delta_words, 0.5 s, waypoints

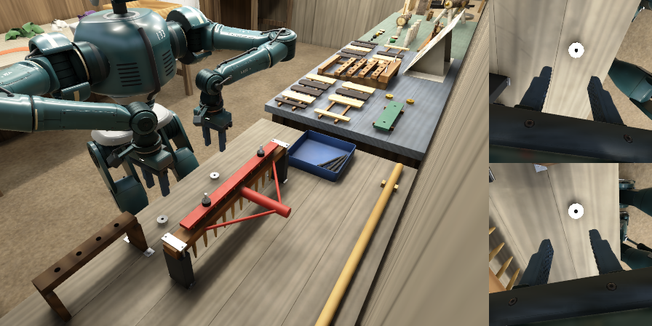R -234 556 615, 1 100 0, -82 1 57, 48. L -96 555 813, 1 100 1, -83 0 56, 48. Base. Camera 702, 0 61 79, 100 1 0

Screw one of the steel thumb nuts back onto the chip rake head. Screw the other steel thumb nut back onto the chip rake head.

R left 10 down 119 away 5 tipaway 0 L left 10 down 118 away 5 tipaway 0 B500500500
